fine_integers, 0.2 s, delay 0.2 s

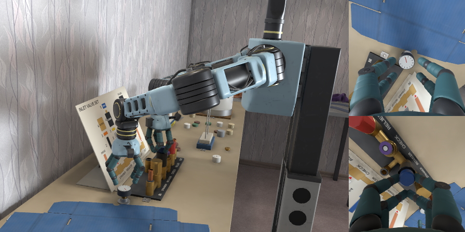R 394 99 923, -2 0 -100, -77 64 1, 20, tips 18 -18 128, 19 19 130, -19 5 126, -19 -4 125. L 448 285 885, 0 0 -100, 87 49 0, 42, tips 19 29 131, 19 -29 131, -19 -29 131, -19 29 131. Base. Camera 112 1200 1348, 20 -95 -25, -97 -22 7
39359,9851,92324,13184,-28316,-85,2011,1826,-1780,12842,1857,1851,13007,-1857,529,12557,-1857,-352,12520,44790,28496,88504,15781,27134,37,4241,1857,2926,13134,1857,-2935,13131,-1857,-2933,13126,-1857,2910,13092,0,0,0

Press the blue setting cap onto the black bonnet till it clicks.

39397,9835,92304,13206,-28485,-52,505,1853,2106,10197,1857,-3432,7917,-1857,-3230,8690,-1857,3355,8683,44948,28568,88413,15786,27144,13,4248,1857,2920,13137,1857,-2971,13136,-1857,-2969,13131,-1857,2897,13137,0,2,2
